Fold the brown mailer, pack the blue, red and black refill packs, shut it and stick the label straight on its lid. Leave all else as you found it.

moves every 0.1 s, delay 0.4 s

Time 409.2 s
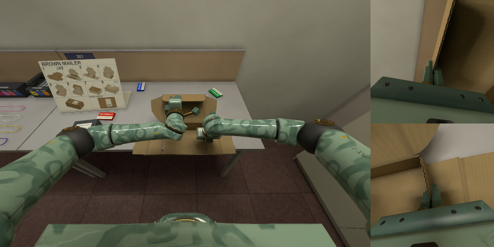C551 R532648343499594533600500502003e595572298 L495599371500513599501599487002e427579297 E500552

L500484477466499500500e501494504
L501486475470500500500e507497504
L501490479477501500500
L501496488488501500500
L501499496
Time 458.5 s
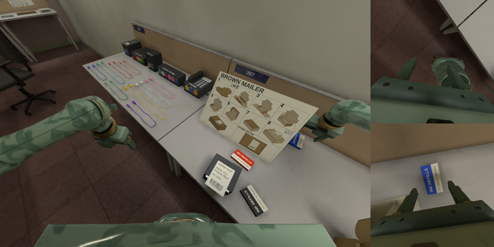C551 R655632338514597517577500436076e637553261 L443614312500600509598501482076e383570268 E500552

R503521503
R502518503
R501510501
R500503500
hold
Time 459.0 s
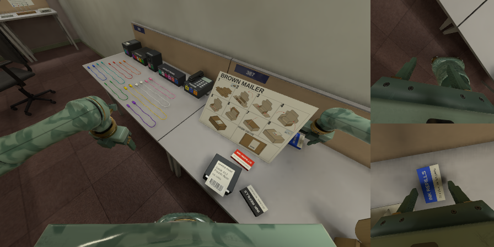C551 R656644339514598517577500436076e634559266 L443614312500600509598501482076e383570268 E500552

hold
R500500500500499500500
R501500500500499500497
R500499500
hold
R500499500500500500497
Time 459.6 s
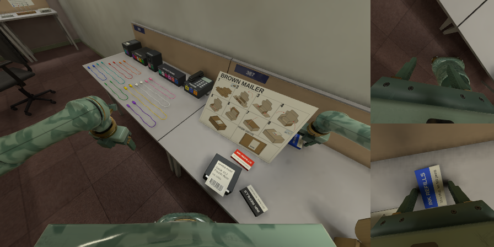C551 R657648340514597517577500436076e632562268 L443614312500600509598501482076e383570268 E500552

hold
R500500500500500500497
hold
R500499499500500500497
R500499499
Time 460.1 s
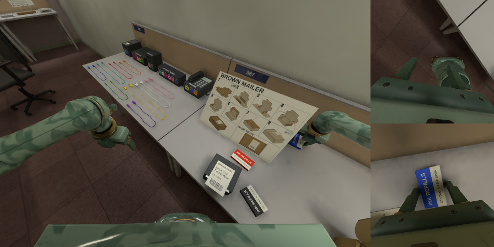C551 R657648340514598517577500437070e632562268 L443614312500600509598501482076e383570268 E500552

R500499499500500500497
hold
R500500500500500500497
hold
R499500500500500500497
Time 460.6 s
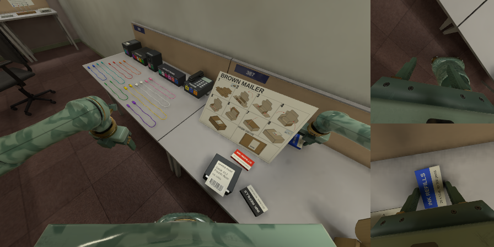C551 R657648340514598517577500437064e632562268 L443614312500600509598501482076e383570268 E500552

hold
hold
hold
hold
R499485498
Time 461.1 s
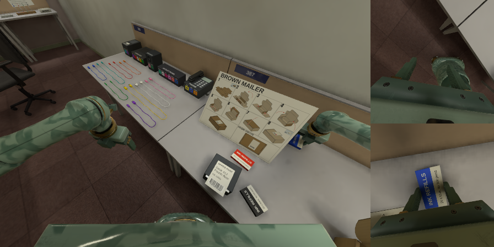C551 R657648340514598517577500437055e631562268 L443614312500600509598501482076e383570268 E500552

R497470495
R497460489
R499461481500498500500
R504470465499494500500
R508481449498489501500
R505487439498486501500
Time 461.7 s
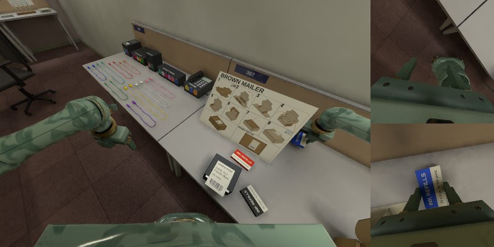C551 R656640339514597517577500437055e634559265 L443614312500600509598501482076e383570268 E500552

R498487437497485501500
R484485441497483501500
R471484448496481501500e500468458
R457485460496481501500e498478467
R446486473496483501500e497485480
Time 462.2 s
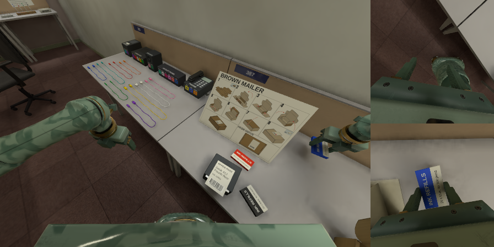C551 R657628316512598517587499450055e643545245 L443614312500600509598501482076e383570268 E500552

R440487487497484501500e499493493
R437489497497486501500
R437490506498488501500
R437493510497489501500
R438493515498490501500
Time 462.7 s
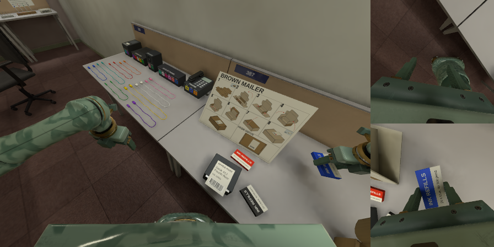C551 R638620295506599514598497479055e643530226 L443614312500600509598501482076e383570268 E500552

R438494517498491501500
R438494518498491501500
R440495520499492501500
R440496522499492501500
R442498522499493500500
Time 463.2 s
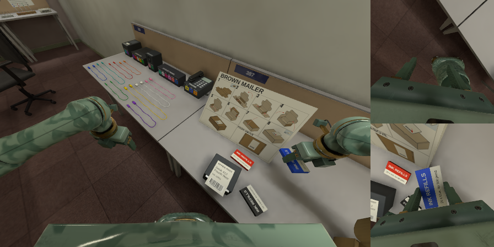C551 R606616300503599512600497500055e644537235 L443615312500600509598501482076e383571268 E500552

R449499519499493500500
R461500514499495500500e478513539
R477500508500497501500
hold
hold
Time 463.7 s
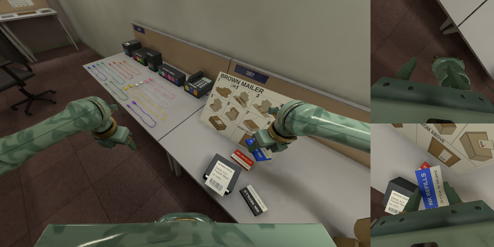C551 R575615310501600509599498514055e636555263 L443615312500600509598502482076e383571268 E500552

hold
B499500499
B492502495
B479506486
B465511476
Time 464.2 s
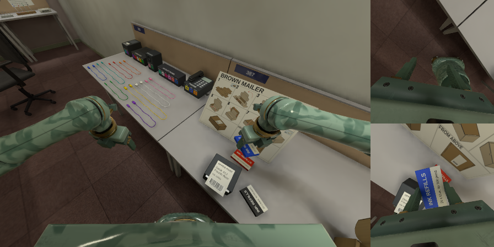C551 R567614313500600509598499517055e630558273 L443614312500600509598501482076e383570268 E500552

B453514468
B445517463
B443517462
B444517463
B451515467
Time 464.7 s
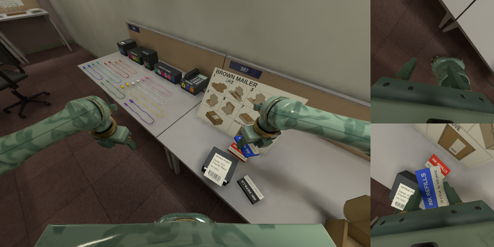C552 R567615313500600509598499517055e630558277 L443614312500600508598501482076e383570268 E500552

B461512474
B475507483
B489502492
B495495490
B491487477
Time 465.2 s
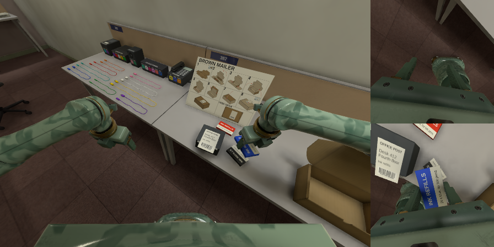C551 R567614313500600509598499517055e630558277 L443614312500600509598501482076e383570269 E500552

B483480461
R503499496500500500500 B476473447
B472469438
B469466433
B469466432
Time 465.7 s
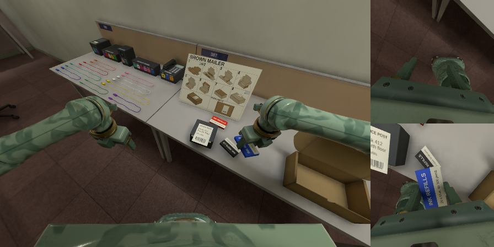C552 R567614313500600509598498517055e629558275 L443615312500600508598501482076e382570266 E500552

B471467435
B474471442
B479476454
B486484469
B494492485
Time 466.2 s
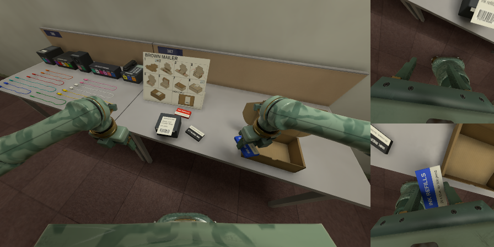C551 R567615313500600509598498517055e626558278 L443614312500600508598501482076e380570266 E500552

B501497494
R498499501 B507496494
B512491489
B517486483
B521483479
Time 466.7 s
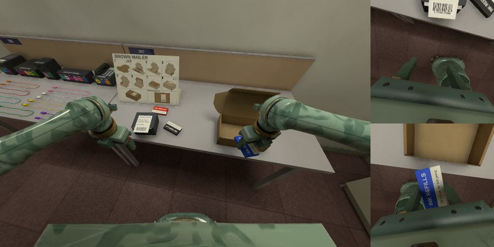C551 R567615313500600509598499518055e630558274 L443614312500600509598502482076e383570268 E500552

B524481475
B526480474
B527479472
B527478472
B525479474
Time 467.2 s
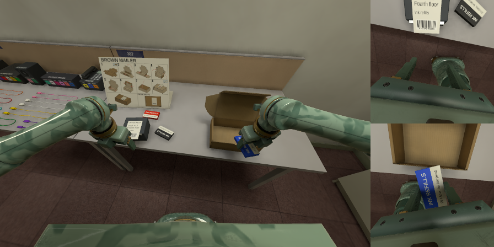C551 R567614313500600509598498517055e628558273 L443614312500600509598501482076e382570266 E500552

B523482477
B520485480
B515488484
B510492489
B505496495
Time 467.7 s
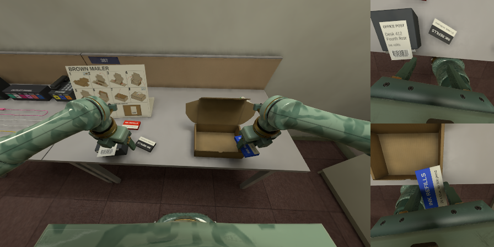C551 R567614313500600508598499517055e628558273 L443614312500600508598501482076e382570265 E500552

hold
hold
hold
hold
R486503510505506501500
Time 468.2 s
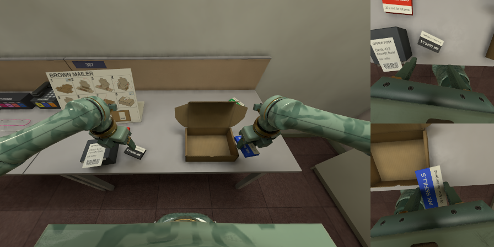C551 R567614313500600508598499517055e630558273 L443614312500600508598502482076e383570268 E500552

R471507522510511502500
R460511533510511502500
R457515539507509502500
R465525533505506501500
R477535521
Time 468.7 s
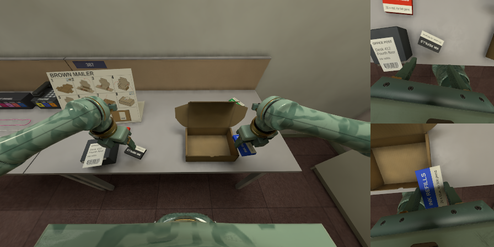C551 R563615316500599513599499512055e629559275 L443614312500600509598502482076e383570268 E500552

R489542509
R496546503
R500540500
R501533499
R500524499
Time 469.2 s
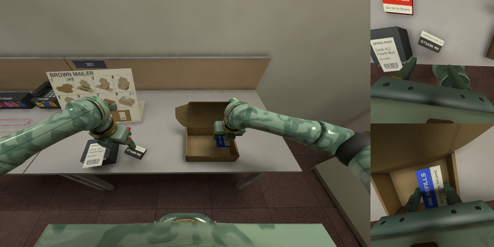C551 R547628331500598522600500501055e613570287 L443614312500600509598501482076e383570268 E500552

R500518500
R500510500
hold
hold
R500500500
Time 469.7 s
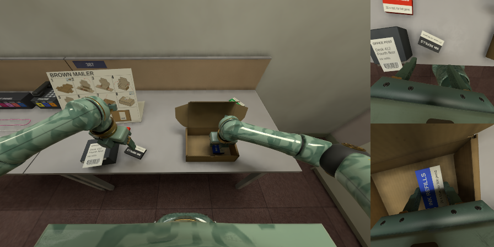C551 R547646331500598522600500501055e609579284 L443614312500600509598501482076e383570268 E500552

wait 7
R500500500500500500512
hold
hold
hold
R500496499
R500483499
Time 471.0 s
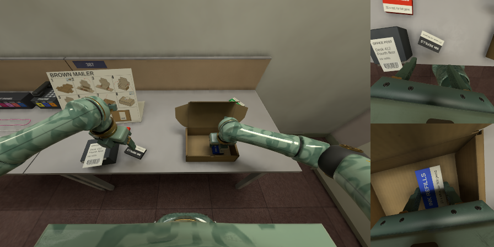C551 R547647331500597522600500501067e608580284 L443614312500600509598501482076e383570268 E500552

R500469500 L498500502500498500500
R500458500 L491502513500489500500
R500453498 L484503526499478499500
R502452495 L479503538499470498500
R507453489 L477501545499465498500
R516459476498498500500 L477498547499463499500
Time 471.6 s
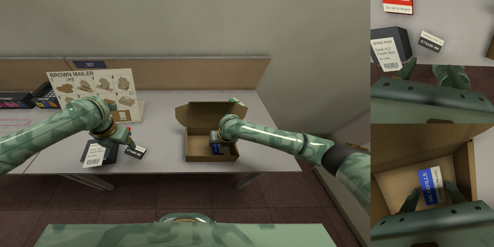C551 R547641331500597522600500501067e610578284 L443614312500600508599501483076e383570268 E500552

R525468464497496499500 L479497546499462499500
R533481460494494499500 L480498543499462499500e516499520
R537492465492492498500 L481501539500462499500
R535503479491490498500 L480507534500462499500
R529508492492491498500 L479513528499462499500
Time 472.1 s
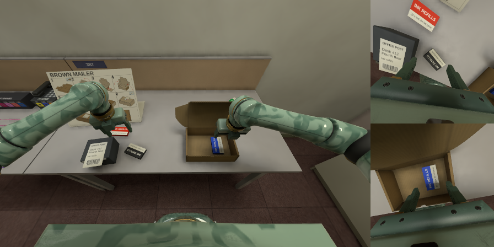C551 R550617326499598522600500502067e617565286 L432616332499600505593499536076e386569274 E500552

R518507498495495499500 L478522520499462498500
L478529511500464499500
L480532502500469499500
L484529497500476499500
L491517497500487500500
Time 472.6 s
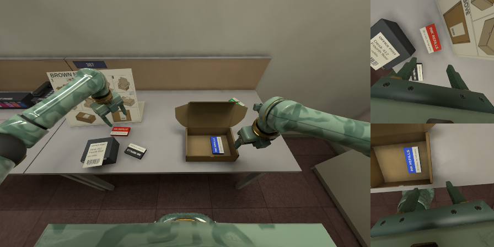C551 R566614313500599511599498516067e630558273 L421618351498600501550500587076e394568284 E500552

hold
hold
hold
L498512501
L497525501500499500500
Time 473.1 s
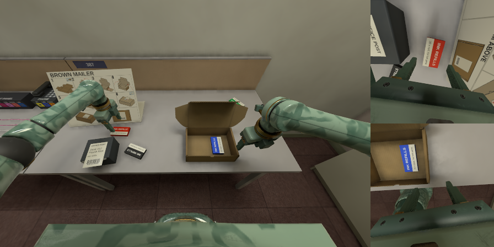C551 R568615313500600509598498518067e631558272 L413632353500600500504500600076e396572283 E500552

L498530500
L500528500
L500523500
L500519500
L500510500
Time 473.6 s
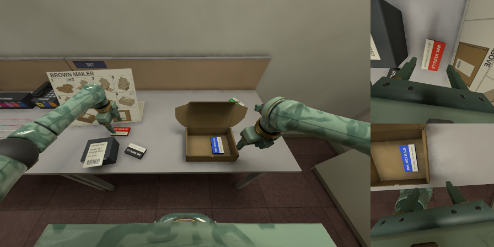C551 R568615313500600509598498518067e631558272 L412637353500600500503500600076e397574283 E500552

L500504499
hold
hold
L500499500501500500497
L500499500500500500496
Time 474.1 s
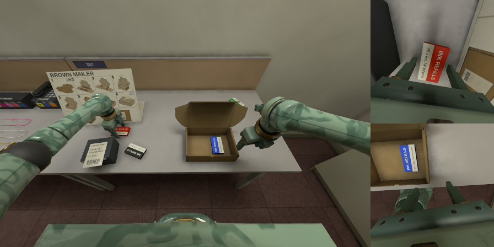C551 R568615313500600509598498518067e631558272 L412648353500600499503501600076e402578284 E500552

hold
L501499500500500500497
hold
L500500499500500500497
hold
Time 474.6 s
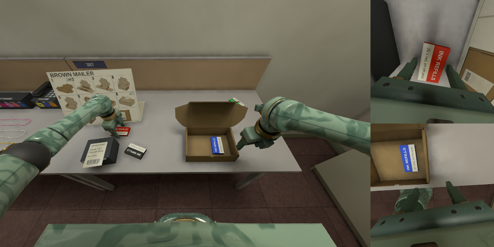C551 R568615313500600509598498518067e631558272 L412648353500600500503500600072e401578283 E500552

L500500500500500500497
L500499500
L500499500500500500497
hold
L500499500500500500497
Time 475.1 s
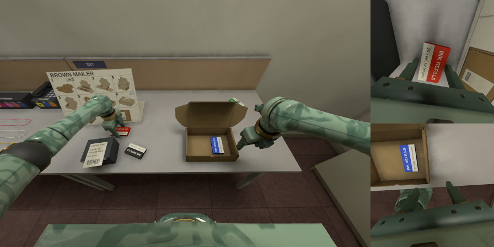C551 R568615313500600509598498518067e631558272 L412648353500600500503500600066e401578283 E500552

hold
L500499499500500500497
L500500499
hold
hold
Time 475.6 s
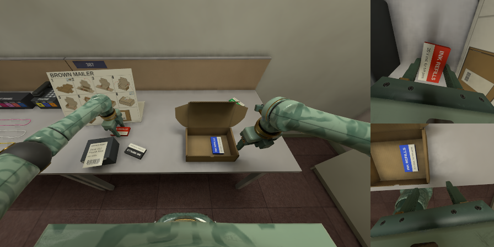C551 R568615313500600509598498518067e631558272 L412648353500600500503500600057e401578284 E500552

hold
L500488500
L500476500
L500469500
R500499499 L500468499
L500464499
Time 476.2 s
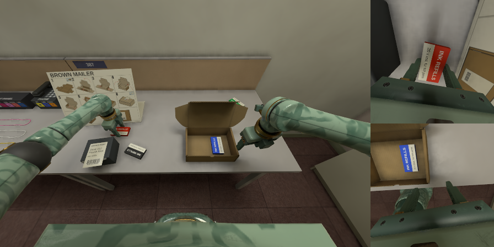C551 R568615313500600509598498518067e631558272 L412648353500600500503500600055e401578284 E500552

L499460500
L499455500
L500453500
L500456499
L500464499
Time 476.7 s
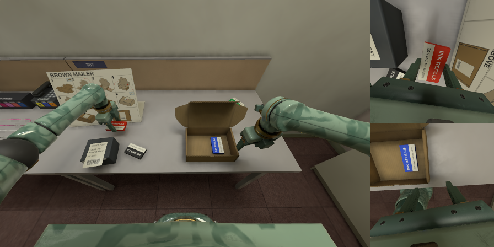C551 R568615313500600509598498518067e631558272 L412633353500600500503500600055e396573283 E500552

L500479500
hold
hold
hold
L500499499
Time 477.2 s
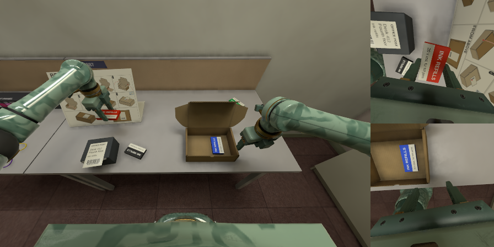C551 R568615313500600509598498518067e631558272 L412612353500600500502500600055e392563284 E500552

B497495500
B491487500
B484478501
L503497498501501500500 B478471501
B474465501
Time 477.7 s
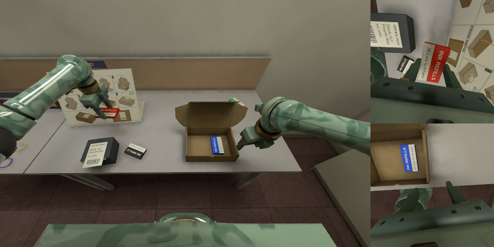C551 R568615313500600509598498518067e631558272 L412610353500600500502500600055e392562285 E500552

B472462501
B473462501
B475465501
B478470501
B483476501
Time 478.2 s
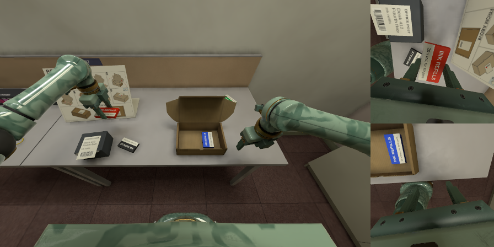C551 R568615313500600509598498518067e629558273 L412610353500600500503500600055e390562286 E500552

B489484500
hold
hold
hold
hold
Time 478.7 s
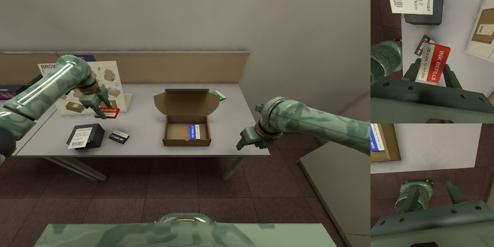C551 R568615313500600509598498518067e630558273 L412609354500600500503500600055e391562285 E500552

hold
hold
hold
hold
hold
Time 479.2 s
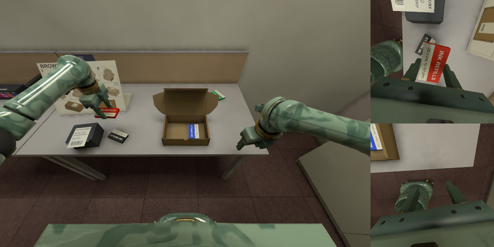C551 R568615313500600509598498518067e631558272 L412610353500600500503500600055e392562284 E500552

L503499499500501500500
L516501496501509501500
L532503492501518501500
L547504486502526502500
L554504481502531502500
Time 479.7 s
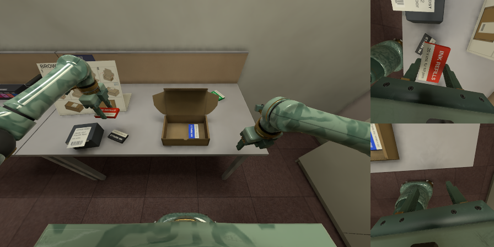C551 R568615313500600509598498518067e631558272 L412610353500600500503500600055e392562284 E500552

L557504478503535503500
L557505477502535503500e515514506
L558505480502535502500e521516509
L559506485502535502500e527515513
L560507492502534502500e535515516
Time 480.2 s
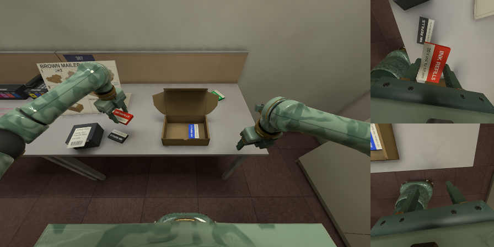C551 R568615313500600509598498518067e631558272 L433611347498600504543498590055e394565285 E500552

L561508500502532502500
L560509508502530502500
L558509516502527502500
L557510523502525501500
L552513526502522501500
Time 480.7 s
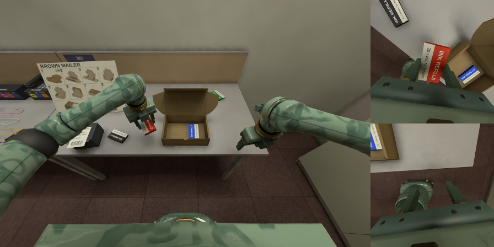C551 R568615313500600509598498518067e631558272 L464615340497599510588498547055e406573291 E500552

L535524519502514500500
L516536510501506500500
L504544504501502500500
L500545502
L499539501
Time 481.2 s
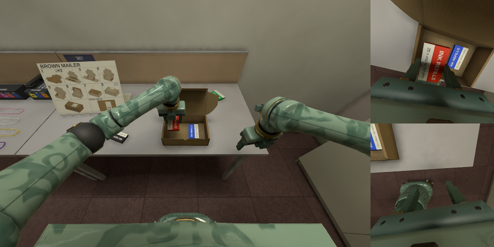C551 R568615313500600509598498518067e631558272 L492621350499599513600500503055e433577299 E500552

L498530500
L497521500
L498517500
L499509500
L499504499500499500496
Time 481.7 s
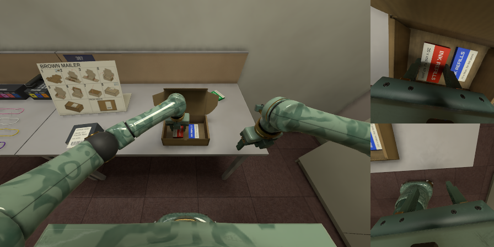C551 R568615313500600509598498518067e631558272 L495642352499599514600501499055e442584296 E500552

L499502500500499500509
hold
L500501500501500500500
hold
hold
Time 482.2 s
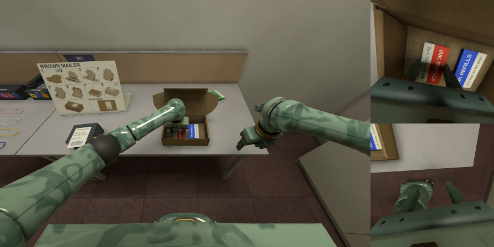C551 R568615313500600509598498518067e631558272 L495647352500599514600500500054e443586294 E500552

L500500500500500500500
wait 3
L499500499500500500512
hold
hold
L500499500
L500498500
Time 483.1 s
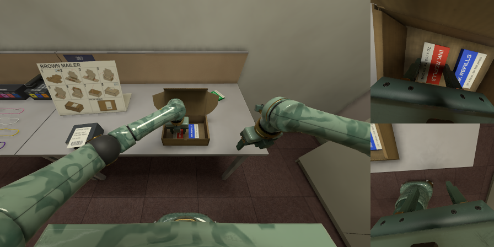C551 R568615313500600509598498518067e631558272 L495648352500599514600500500055e443586294 E500552

L500486500
L500470500
L499457500
L499450499
L495449492500498500500
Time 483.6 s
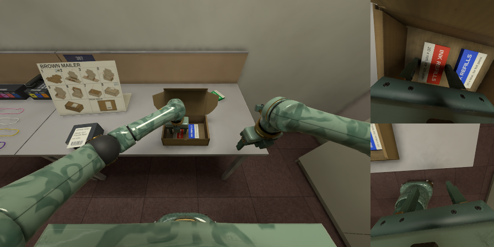C551 R568615313500600509598498518067e631558272 L495647352500599514600500500067e443586294 E500552

L489451484500497500500
L479458471500495501500
L470467460500492501500
L462474454500489501500
L458477454500487501500
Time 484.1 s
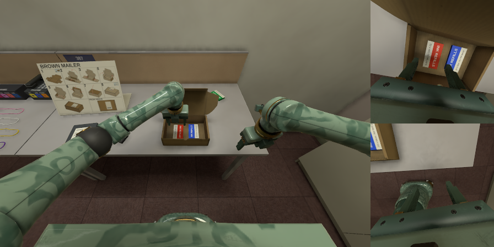C551 R568615313500600509598498518067e631558272 L493624350500599515600500501067e438580298 E500552

L452482459499485501500
L446489466499483501500
L441500480500479501500e451488472
L439511495500476501500e458498467
L442522511500476501500
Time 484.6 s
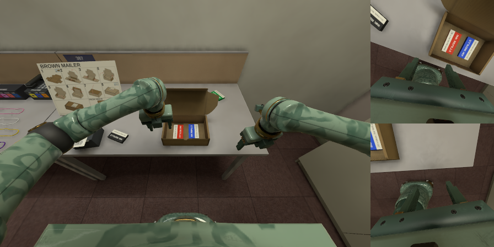C551 R568615313500600509598498518067e631558272 L476608329497599517598500518067e415573296 E500552

L448529524501477501500
L453533531501477502500
L456534535501477502500
L456534535502476501500
L455532533503475501500
